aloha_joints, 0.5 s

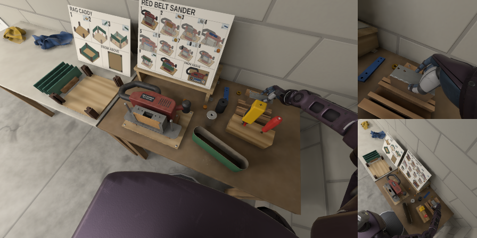R joints 75 43 -107 60 111 -16 15, 643 -241 86, 8 42 -91, 100 -9 5, 22, tips 13 16 105, 14 62 105, 5 38 52, -9 36 47, -18 35 43. Torso joints 723. Base. Head 19 61. Camera 114 18 626, 45 15 -88, 32 -95 0
[1.312, 0.758, -1.873, 1.042, 1.941, -0.271, 0.268, 0.27, 0.013, 0.016, 0.105, 0.014, 0.062, 0.105, 0.005, 0.038, 0.052, -0.009, 0.036, 0.047, -0.018, 0.035, 0.043, 0.723, 0.000, 0.000, 0.000, 0.324, 1.069]

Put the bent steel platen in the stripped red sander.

[1.324, 0.765, -1.880, 1.053, 1.934, -0.274, 0.280, 0.08, 0.016, 0.046, 0.095, 0.016, 0.034, 0.095, 0.005, 0.038, 0.053, -0.009, 0.036, 0.047, -0.018, 0.034, 0.044, 0.723, 0.000, 0.000, 0.000, 0.324, 1.069]
